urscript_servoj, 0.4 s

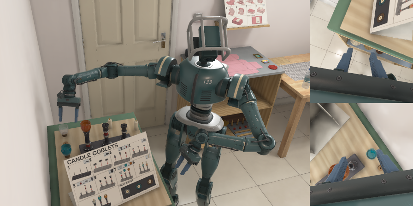R joints 71 72 -56 66 -86 77 -32, 540 -544 1114, 45 20 -87, 39 -92 0, 71. L joints 59 41 -75 117 -132 70 39, 456 73 974, 40 -30 -87, -59 -81 1, 42. Torso joints 487. Base. Camera 1506 424 2115, -75 -36 -56, -45 89 3
servoj([1.2387, 1.2618, -0.9781, 1.1548, -1.5001, 1.3408, -0.5657]) # right
rq_move(91) # right
servoj([1.0277, 0.7090, -1.3165, 2.0454, -2.3003, 1.2288, 0.6843]) # left
rq_move(159) # left
set_torso([0.487])
set_base([0.000, 0.000, 0.0000])

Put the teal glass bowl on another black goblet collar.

servoj([1.1310, 1.1496, -0.9941, 0.9311, -1.4817, 1.2040, -0.7372]) # right
set_base([0.000, 0.000, -0.0001])
